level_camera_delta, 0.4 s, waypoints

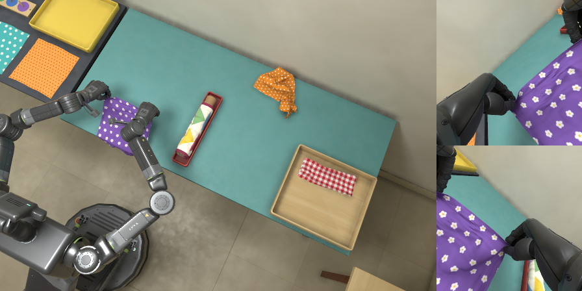R -300 1492 581, 6 98 20, 28 -21 94, 0, tips 15 42 125, 22 51 126, 4 50 125, -13 47 122, -28 49 110. L -493 1493 669, 11 98 17, -53 21 -82, 0, tips 15 -40 125, 21 -51 126, 4 -47 126, -12 -47 122, -27 -49 110. Base. Camera 1626, 1 96 28, 100 -1 0

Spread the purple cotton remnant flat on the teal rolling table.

R513526527500500500500t502514495i498491496m500497499r500501500 L513526527500500500500t501485495i499509497m500503498r500499500l500500500
